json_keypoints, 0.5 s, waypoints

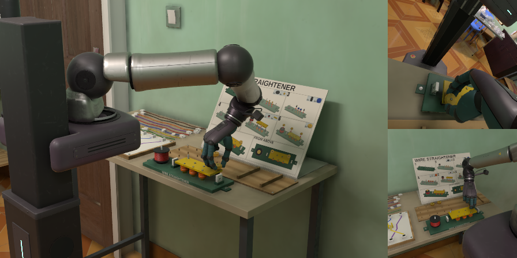R 463 -64 52, 0 -1 -100, -94 35 0, 17, tips 13 30 124, 23 61 125, 7 64 125, -10 43 56, -22 42 51. Base. Camera -633 -1068 632, 67 68 -30, 71 -70 0
{"arm": {"points": [463.6, -62.4, 172.3, 480.9, -70.3, 52.3, 445.9, -57.2, 52.2], "thumb": [13.1, 30.2, 124.0], "index": [23.3, 61.5, 124.6], "middle": [6.6, 63.6, 125.2], "ring": [-10.1, 43.1, 55.8], "little": [-22.1, 41.9, 50.6]}, "base": [0.0, 0.0, 0.000]}

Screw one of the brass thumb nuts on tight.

{"arm": {"points": [464.1, -64.0, 172.6, 466.9, -74.7, 52.6, 460.8, -53.6, 52.6], "thumb": [19.4, 58.4, 112.9], "index": [22.4, 54.7, 122.5], "middle": [5.8, 48.9, 118.7], "ring": [-10.3, 43.3, 55.8], "little": [-21.6, 41.7, 50.9]}, "base": [-0.1, 0.1, 0.000]}
